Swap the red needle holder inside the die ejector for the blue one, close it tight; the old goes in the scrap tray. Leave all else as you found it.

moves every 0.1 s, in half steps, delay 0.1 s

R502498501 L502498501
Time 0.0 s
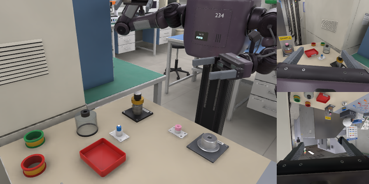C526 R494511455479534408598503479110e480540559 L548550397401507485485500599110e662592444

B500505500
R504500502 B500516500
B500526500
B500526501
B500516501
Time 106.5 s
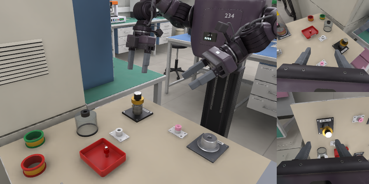C526 R499565434488597477568491427070e491486521 L537558392419559495494500600069e662543384

hold
hold
hold
hold
hold
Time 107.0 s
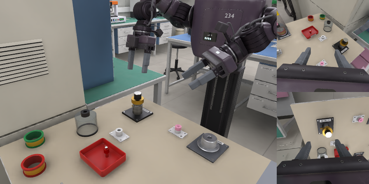C526 R499565434488597477568491427070e491486521 L537558392419559495494500600069e662543384

done
